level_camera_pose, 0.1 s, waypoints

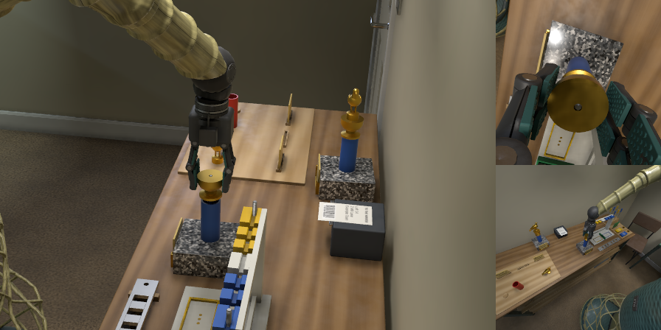R -46 753 1347, 0 100 1, 99 0 -11, 50. Camera 940, 2 47 88, 100 -4 0
R488688587500600501599500489050

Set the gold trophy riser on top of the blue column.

R489691587499600500599501488042
